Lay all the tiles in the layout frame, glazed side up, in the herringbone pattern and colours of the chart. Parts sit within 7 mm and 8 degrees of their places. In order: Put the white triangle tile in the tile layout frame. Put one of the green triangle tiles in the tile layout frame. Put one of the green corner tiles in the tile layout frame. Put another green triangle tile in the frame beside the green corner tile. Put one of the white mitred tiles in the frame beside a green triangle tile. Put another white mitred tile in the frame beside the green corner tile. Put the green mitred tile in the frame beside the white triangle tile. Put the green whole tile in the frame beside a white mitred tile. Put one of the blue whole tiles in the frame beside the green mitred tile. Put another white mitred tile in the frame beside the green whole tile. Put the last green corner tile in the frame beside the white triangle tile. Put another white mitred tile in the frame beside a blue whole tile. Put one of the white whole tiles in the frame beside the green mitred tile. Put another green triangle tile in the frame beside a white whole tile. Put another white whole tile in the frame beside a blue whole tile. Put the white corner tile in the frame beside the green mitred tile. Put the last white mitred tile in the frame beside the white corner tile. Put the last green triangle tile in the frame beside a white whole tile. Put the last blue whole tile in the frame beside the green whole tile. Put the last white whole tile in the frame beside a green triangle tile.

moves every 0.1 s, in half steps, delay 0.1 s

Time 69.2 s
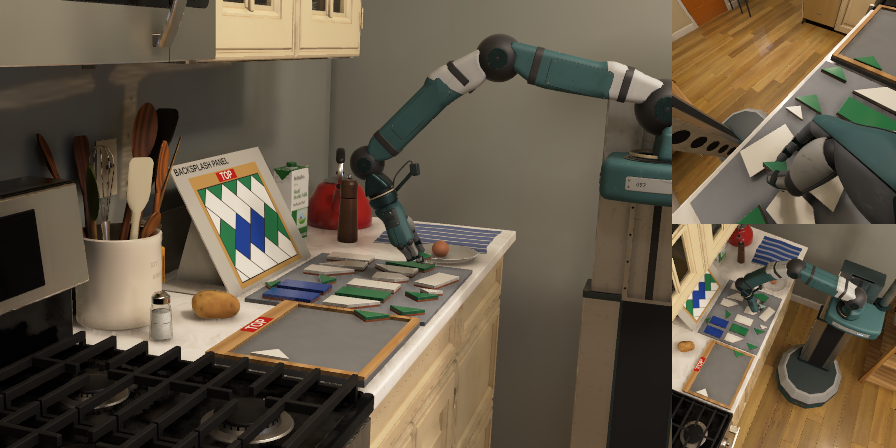C512 R549618746554569548496559419007t516531624i515562626m507544566e584509730

R448498468527554532500t501511497i502488497
R450498468523554532500
R450498468519556533500m500500499
R450496470515558535500
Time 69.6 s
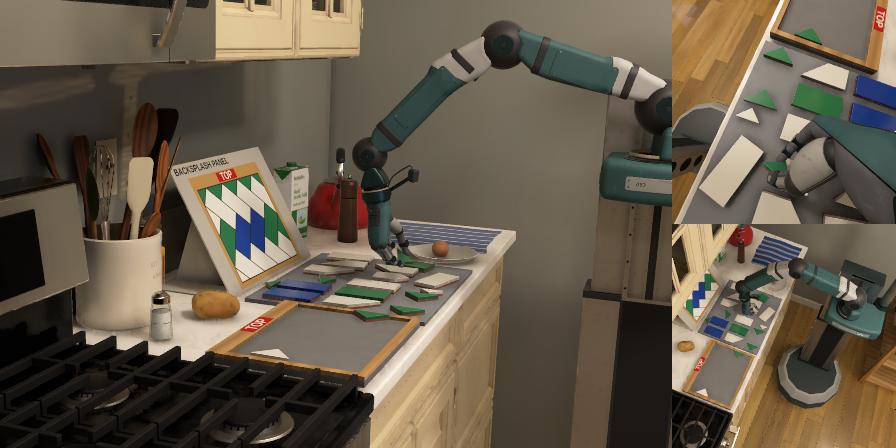C512 R538618738556573540453567442007t516531624i516561626m507545563e585503725

R452496468509558536500
R452496468505556535500
R454498469501556536500
R454498469497558536500
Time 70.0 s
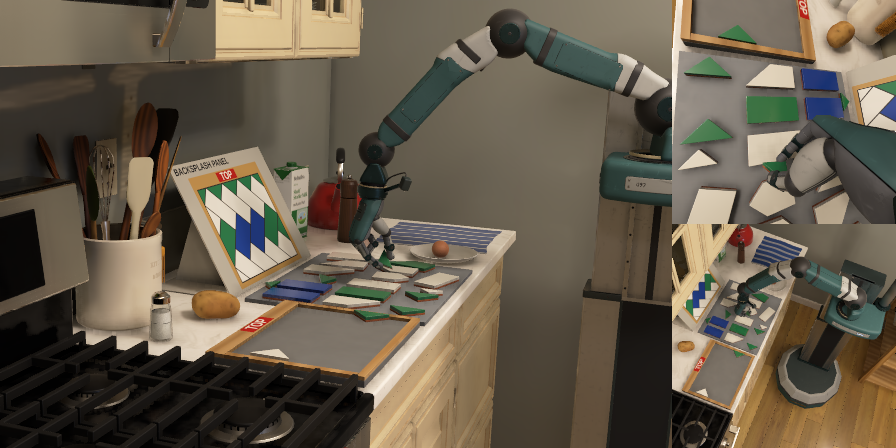C512 R528617731549584522420554473007t516531624i516561626m507545563e587497722

R456498467492558537500
R456498467488554537500
R458500467484554538500
R458502467480554537500
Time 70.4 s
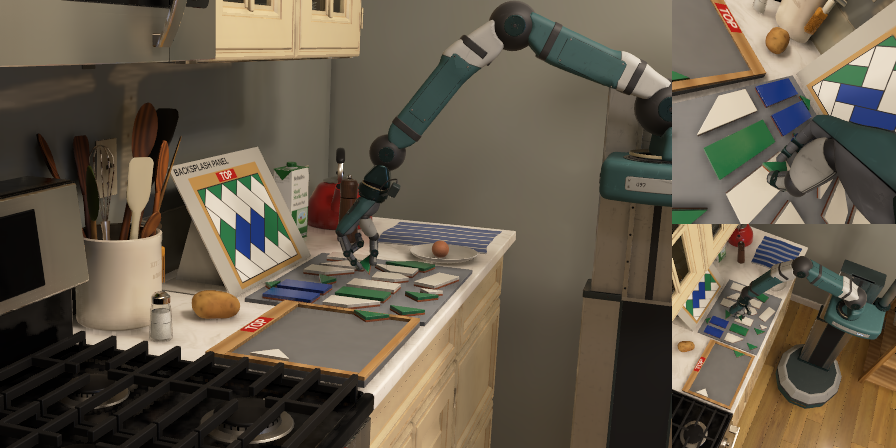C512 R517618724530595499405530508007t516531624i516561626m507545563e588493719

R458506467476552539500
R460508468472548538500
R460512468470546538500
R460514468466544537500
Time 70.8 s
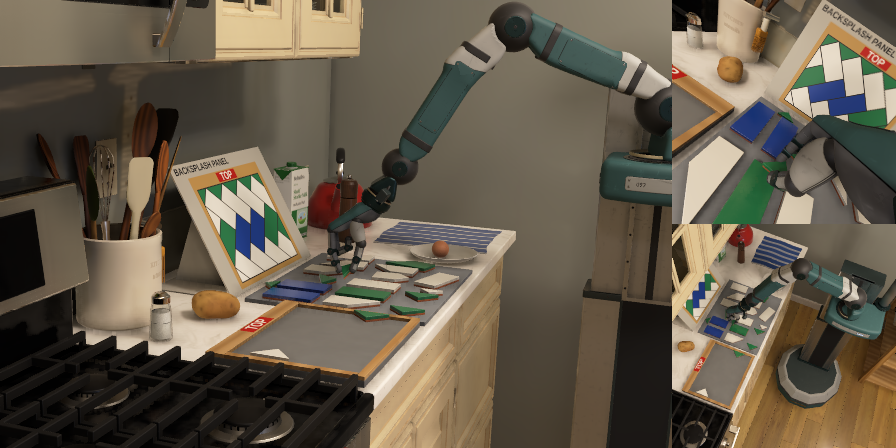C512 R507618716498597476409508540007t516531624i516561626m507545563e587494716

R462516468464540537500
R464516470462536535500
R471514475468528527500
R480512483477518519500
